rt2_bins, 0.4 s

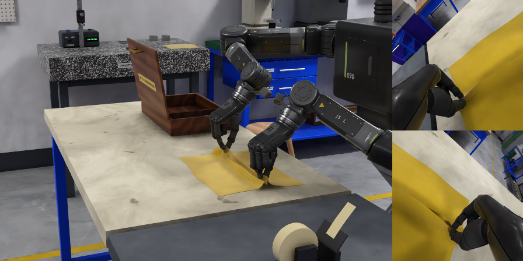R 475 -84 36, 0 0 -100, 100 -1 0, 0, tips 16 36 123, 17 50 124, 6 45 63, -10 43 56, -22 42 51. L 477 161 35, 0 0 -100, -100 1 0, 0, tips 15 -36 125, 17 -51 125, 6 -44 69, -10 -40 62, -21 -40 56. Base. Camera 1103 1321 535, -34 -90 -28, -93 36 0

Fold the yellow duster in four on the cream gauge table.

0 146 128 172 128 128 128 255 128 129 128 128 128 128 128 128 128 128 128 128 128 128 128 147 128 172 128 128 128 255 128 128 128 128 128 128 128 128 124 128 127 125 127 127 126 128 128 128
